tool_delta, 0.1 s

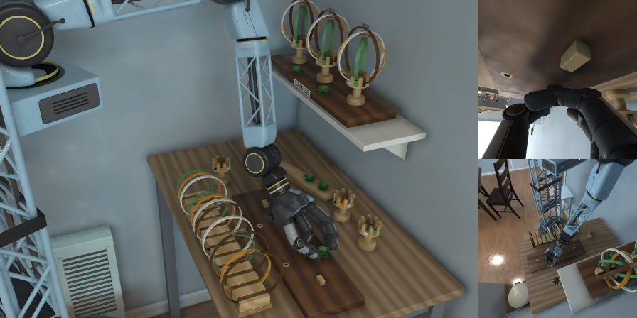R 202 899 1036, 51 70 -50, 67 3 74, 34, tips 0 -12 176, 30 -25 119, 0 46 179, -30 31 178. Base. Camera 949, 0 51 86, 100 0 0

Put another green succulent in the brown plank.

R500500500500500500503t500495498i500500500m500509500r500500500
